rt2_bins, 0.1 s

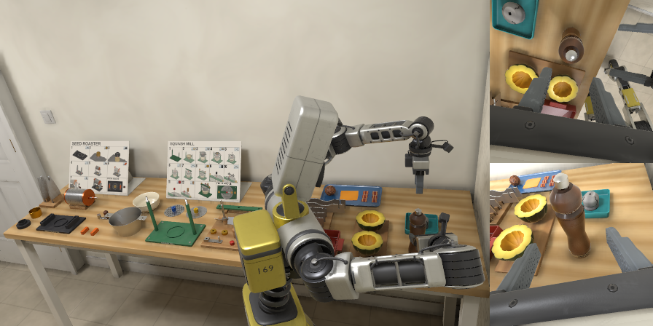R 484 32 170, 24 87 -42, 96 -26 0, 85. L 511 131 301, -1 0 -100, -46 -89 0, 50. Base. Camera -162 -960 1080, 9 89 -45, 97 -18 -16

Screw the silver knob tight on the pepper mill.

0 128 128 128 128 128 128 58 128 128 128 128 128 128 139 128 128 128
